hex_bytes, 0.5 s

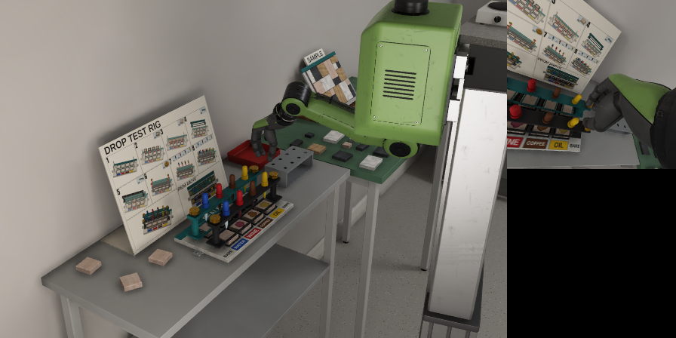R 30 800 1580, 0 100 0, -63 0 78, 24, tips 15 27 124, 24 66 125, 6 66 125, -10 40 67. Base. Camera 972, 0 47 88, 100 0 0

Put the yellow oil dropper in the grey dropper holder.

81C7C2931801801753C00800800800800800800800800800800800800800800800
